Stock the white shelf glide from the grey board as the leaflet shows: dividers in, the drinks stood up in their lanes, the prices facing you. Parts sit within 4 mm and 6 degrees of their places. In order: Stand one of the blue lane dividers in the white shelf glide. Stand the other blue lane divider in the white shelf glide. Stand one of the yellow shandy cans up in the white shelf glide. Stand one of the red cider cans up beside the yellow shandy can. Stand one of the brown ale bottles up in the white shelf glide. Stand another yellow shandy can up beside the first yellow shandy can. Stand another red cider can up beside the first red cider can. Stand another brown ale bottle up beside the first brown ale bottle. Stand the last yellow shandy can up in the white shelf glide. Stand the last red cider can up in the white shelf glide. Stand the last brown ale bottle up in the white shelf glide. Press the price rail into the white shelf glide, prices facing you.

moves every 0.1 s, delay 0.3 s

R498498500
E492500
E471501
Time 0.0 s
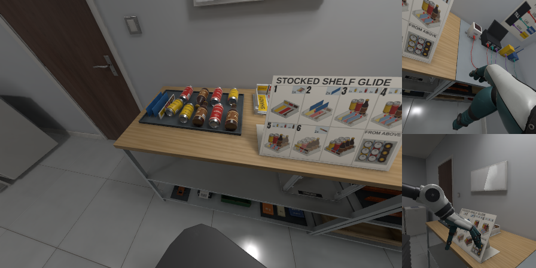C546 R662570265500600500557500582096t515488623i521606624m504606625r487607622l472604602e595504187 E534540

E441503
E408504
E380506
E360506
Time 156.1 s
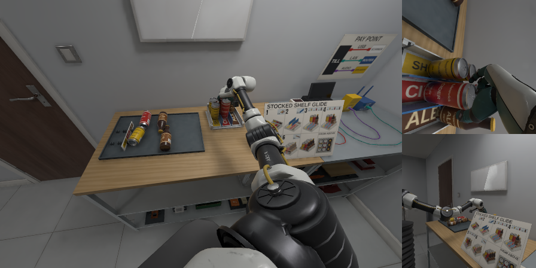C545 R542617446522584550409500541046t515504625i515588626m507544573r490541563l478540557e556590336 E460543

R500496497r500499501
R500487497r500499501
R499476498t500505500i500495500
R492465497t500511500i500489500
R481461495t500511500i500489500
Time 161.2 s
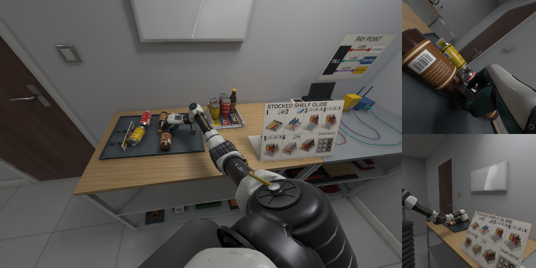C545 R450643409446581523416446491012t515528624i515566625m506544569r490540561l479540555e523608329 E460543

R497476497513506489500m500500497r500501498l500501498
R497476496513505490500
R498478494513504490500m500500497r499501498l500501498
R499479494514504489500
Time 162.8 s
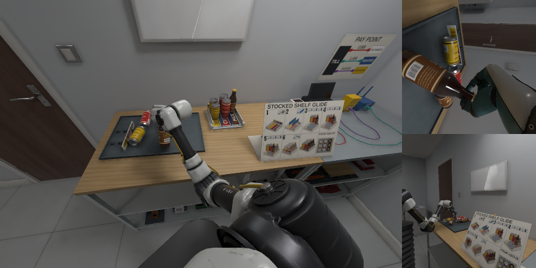C545 R451612393492564577401500489012t516528624i515565625m506545562r490543556l478542551e509624307 E460543

R502501475
R502501484
R501500492
hold
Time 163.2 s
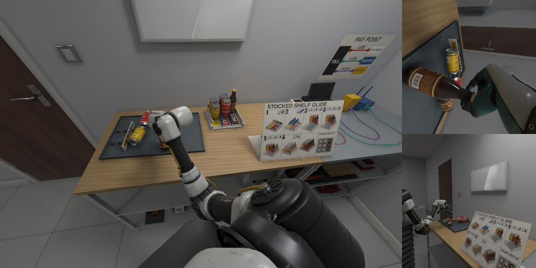C544 R453610380492564577401500489011t515529624i515565625m506545562r490543556l478542551e506629297 E460543

hold
R499489499501500499500
R499478498503500499500t500517495i503483494
R499464498505500499500
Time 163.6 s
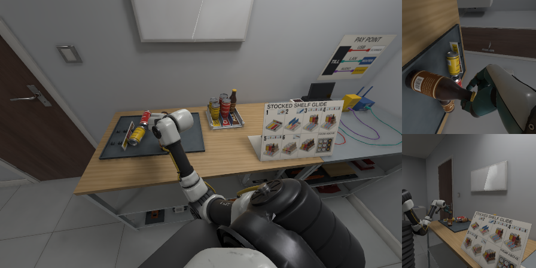C544 R453611378492564576401500489011t515529624i515565625m506545562r490543556l478542551e505630293 E460543

R499459497505500499500
R500461497505500499500
R500471497504500499500
R500483498
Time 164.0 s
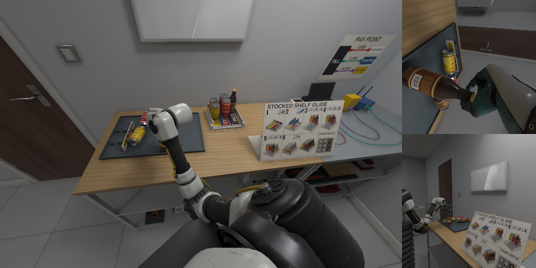C545 R453601377493561579401502489011t515529624i515565625m506545562r490543556l478542551e501628295 E460543

hold
hold
hold
B501499496
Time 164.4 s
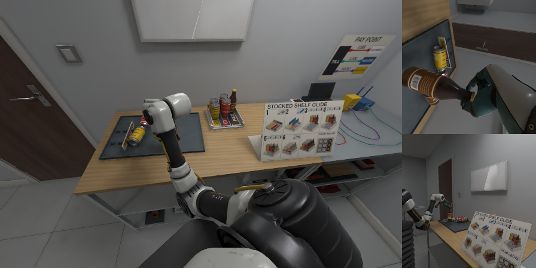C545 R453592377493557582401504489011t515529624i515565625m506545562r490543556l478542551e495623298 E460543

B503496485
B506492469
B508488454
B510484442
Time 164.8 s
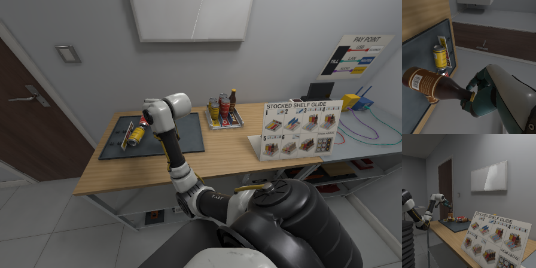C544 R453592377493557582401504489011t515529624i515565625m506545562r490543556l478542551e494623298 E460543

B511482434
B512482431
B512482431
B511483437
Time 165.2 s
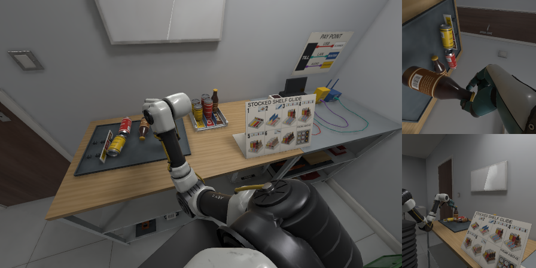C544 R453592378493557582401504489011t515528624i515565625m506545562r490543556l478542551e494623298 E460543

B509486446
B507490460
B505493475
hold
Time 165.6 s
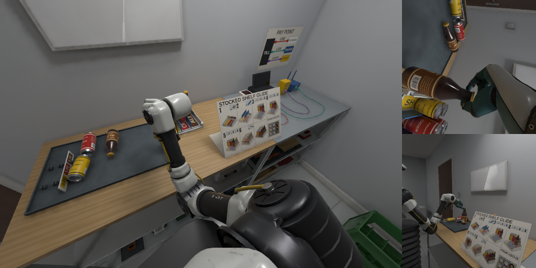C545 R453592377493558581401503489011t515528624i516565625m506545562r490543556l478542551e494623297 E460543

hold
hold
hold
hold
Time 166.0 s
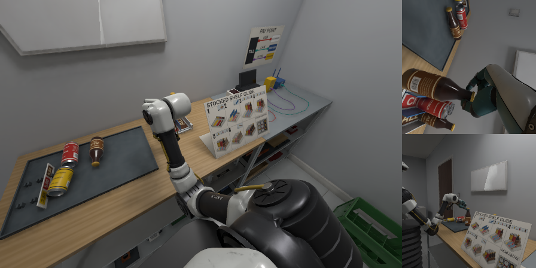C545 R453592377493557582401503489011t514529624i516565625m506545562r490543556l478542551e494623297 E460543

R507500506501503500500
R514502512501507500500
R523505520502512500500
R529507526502515500500
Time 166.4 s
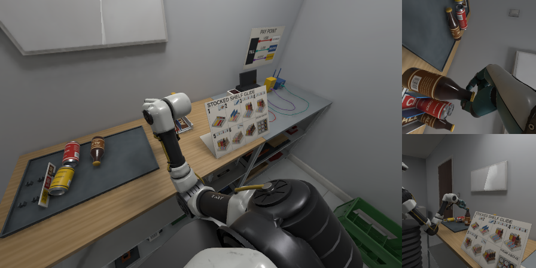C545 R453592378493557582401503490011t515528624i516565625m506545562r490543556l478542551e495623298 E460543

R532509530503517501500
R533508531503518501500
R532508530503517500500
R528506528503516500500
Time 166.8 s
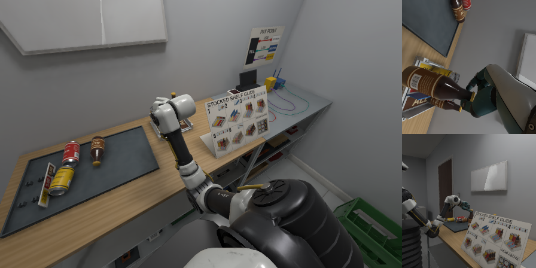C545 R464595387508556583400503508011t515528624i516565625m506545562r490543556l478542551e503625302 E460543

R522505521503512500500
R516503515502509500500
R511501509502506500500
R507499505501504500500
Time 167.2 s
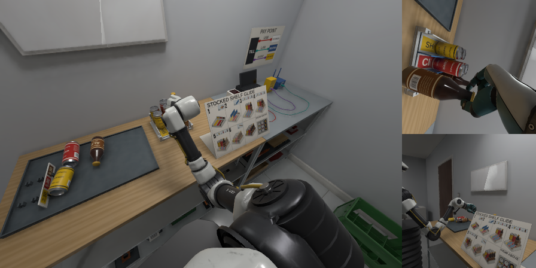C545 R477600400527553580405502531011t515528624i516565625m506545562r490543556l478542551e513626306 E460543

R505499502501503500500
R503497501501502500500
R501498500
hold
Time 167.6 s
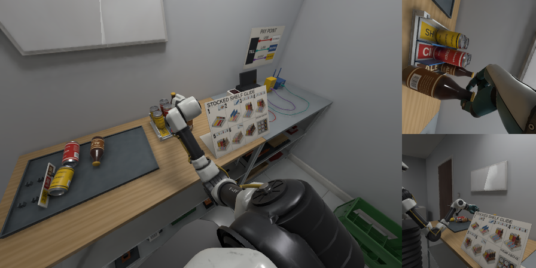C545 R482601404533552579408501538011t515528624i516565625m506545562r490543556l478542551e517625308 E460543

hold
hold
R495498504
R491500511
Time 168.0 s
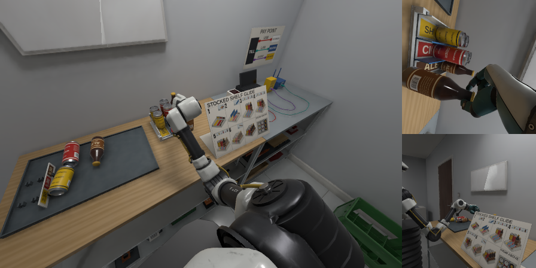C545 R483601405534551579408501539011t515528624i516565625m506545562r490543556l478542551e518625308 E460543

R487501516
R486502519
R484501522
R482502526
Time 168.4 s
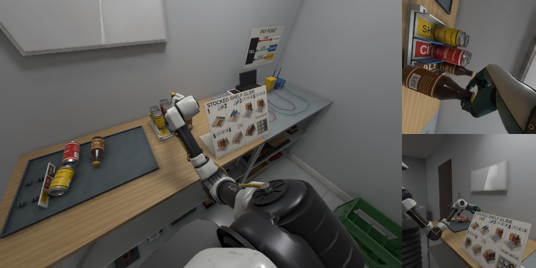C545 R480602410534552579408501539011t515528624i516565625m506545562r490543556l478542551e515624310 E460543

R481502527
R482502526
R485501520
R489500515
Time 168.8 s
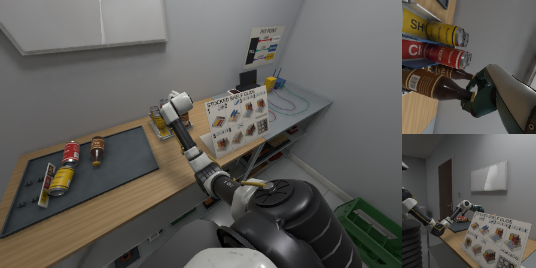C545 R474604420535552578408501540011t515528624i516565625m506545562r490543556l478542551e510620314 E460543

R493499509
R495498506
R496498503
R498497502t500518495i502483495
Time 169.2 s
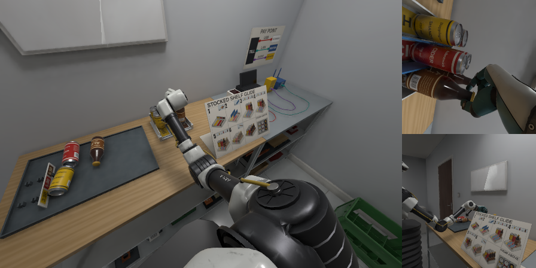C545 R468606428535552578408501540011t515528624i516565625m506545562r490543556l478542551e505613318 E460543

R499497500
hold
hold
hold
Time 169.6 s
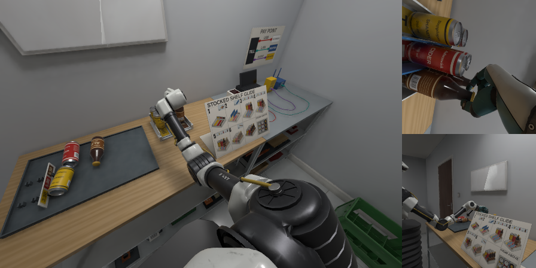C545 R467606430534552579408501539011t515529624i515565625m506545562r490543556l478542551e503612319 E460543

hold
hold
hold
hold
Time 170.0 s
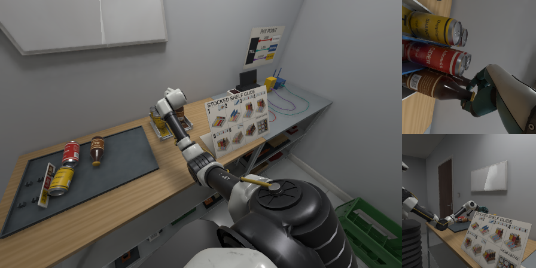C545 R467606430534551579408501539011t515529624i515565625m506545562r490543556l478542551e503611319 E460543

R498498501
R497499505
R497501507
R497502506
R498503502
R499502499
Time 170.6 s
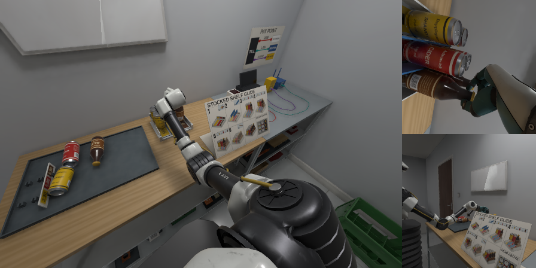C545 R466607432534551579408501539011t515529624i515565625m506545562r490543556l478542551e502610320 E460543

R500501498
hold
hold
R500499499
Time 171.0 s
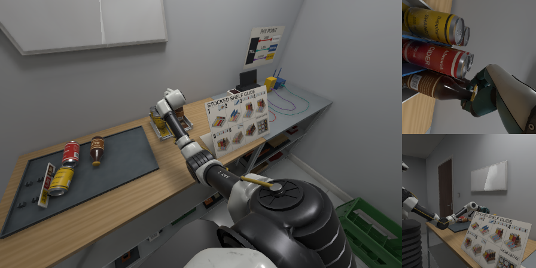C545 R465609434534551579408501539011t514529624i515565625m506545562r490543556l478542551e502610321 E460543

hold
R500497498
hold
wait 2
R500498499t501511497i502489497
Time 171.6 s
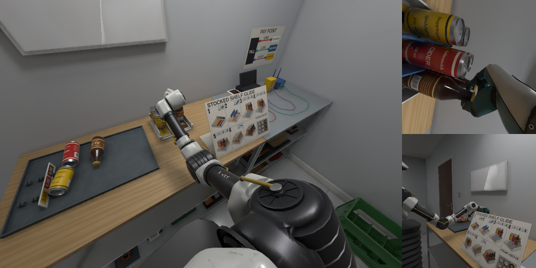C545 R465609434534551579408501539011t514528624i515565625m506545562r490543556l478542551e502610321 E460543

Rt500502500i500498500
Rt500498500i500502500
Rt500496500i500504500
Rt500492500i500508500m500500502r500499501l500499501
Rt500490500i500510500m500499506r500499502l501497503
Rt501493500i500506500m500498507r500498506l500499504
Rt501497500i500502500m500499507r500499504l500499503
Rm500500506l501499505
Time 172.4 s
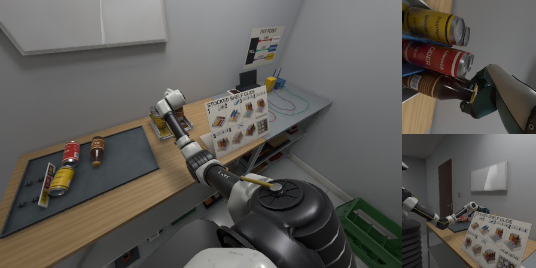C545 R465609434534551579408501539021t514522624i515572625m506545563r490542556l478541551e502609321 E460543

Rr500500502l501499504
R500495498l501500504
R500487498m500500501r500500502l500500502
R500479499r500500502
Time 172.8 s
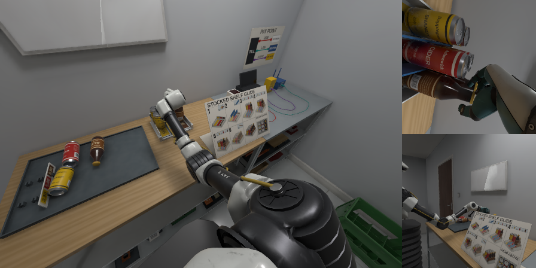C545 R465609434534551579408501539027t515517624i515576625m506543573r490541561l479539557e502609321 E460543

R500475499r500500502
R500480498r500500502
R500487498
Rr500500501
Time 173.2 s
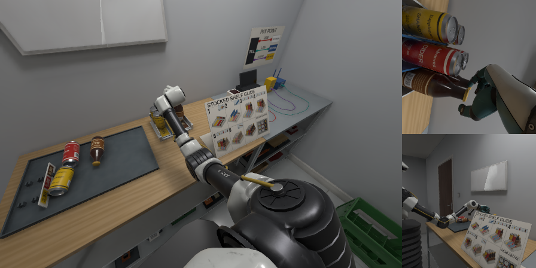C545 R465603434534551579408501539027t515517624i515576625m506543574r490541564l479539559e501607322 E460543

hold
hold
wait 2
B500505504
B499517512
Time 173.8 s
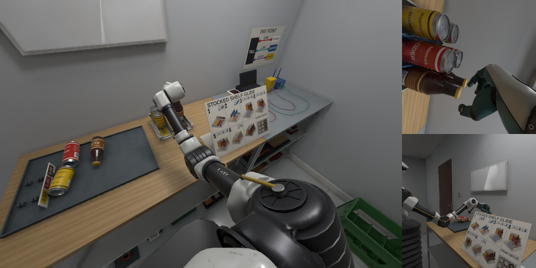C545 R465600434534551579408501539027t515517624i515576625m506543574r490541566l479539559e500606323 E460543

B498530522
B497543531
B496552538
B496558543
B495561546
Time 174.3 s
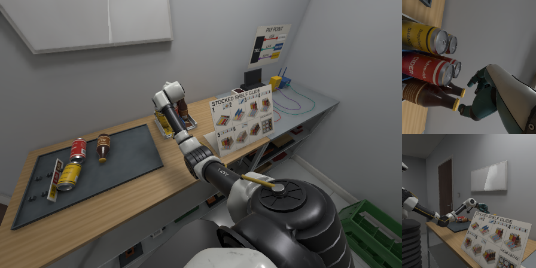C545 R464600433534552579408501539027t515517624i515576625m506543574r490541566l479539559e498606321 E460543

B495559544
B495555541
B496546534
B498537527
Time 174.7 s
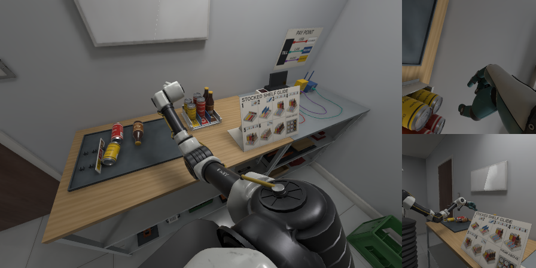C545 R465600434534551579408501539027t515517624i515576625m506543574r490541566l479539559e501606323 E460543

B499523517
B499510508
hold
hold
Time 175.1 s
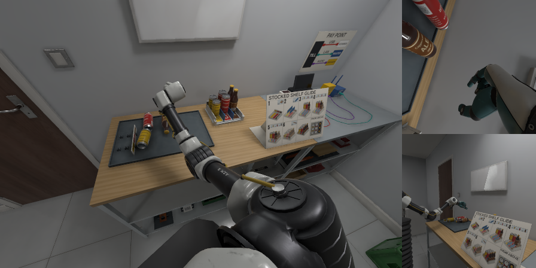C544 R466599435534551579408501540027t515517624i515576625m506543574r490541566l479539559e502606325 E460543

hold
hold
hold
hold
